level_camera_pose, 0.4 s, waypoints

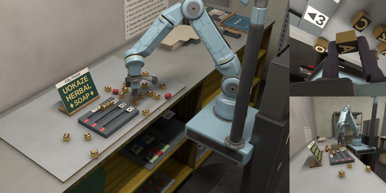R -45 974 1396, 1 100 0, -14 0 99, 26. Camera 1064, 0 57 82, 100 0 0
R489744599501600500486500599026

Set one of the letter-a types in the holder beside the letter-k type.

R464744589501600500440500580000
